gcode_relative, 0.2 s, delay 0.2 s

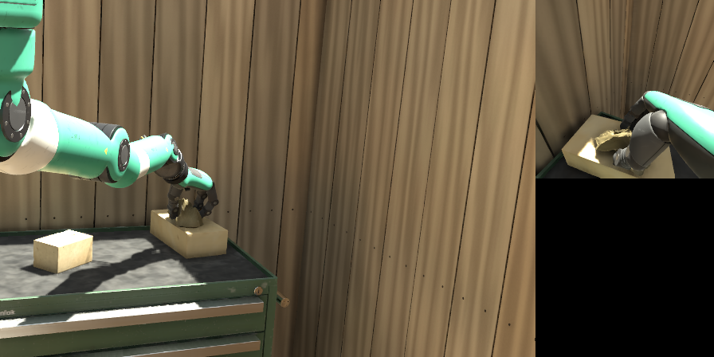R 1024 160 96, 36 32 -88, 79 -61 10, 48, tips 21 23 155, 30 90 158, 6 93 157. Camera -607 -631 582, 92 33 -21, 35 -93 8

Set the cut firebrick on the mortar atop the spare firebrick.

G91 G1 X0.1 Y-0.1 Z10.6 A0.0 B0.0 C0.0 S119.0
M100 (index) 0.4 3.7 -0.8
M100 (middle) -0.1 2.8 -1.0
